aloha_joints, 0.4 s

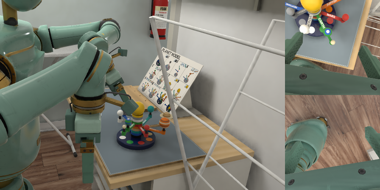R joints 139 88 -109 134 149 -128 93, 338 -367 245, 0 0 -100, 0 -100 0, 110. L joints 112 9 -90 117 124 -132 -8, 437 14 235, 46 16 -87, 32 -95 -1, 100. Torso joints 252. Base. Camera 353 -890 601, 16 92 -36, 99 -15 7
[1.948, 0.164, -1.566, 2.043, 2.167, -2.303, -0.141, 0.91, 2.423, 1.543, -1.901, 2.343, 2.609, -2.235, 1.622, 1.00, 0.252, 0.000, 0.000, 0.000]

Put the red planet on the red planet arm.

done
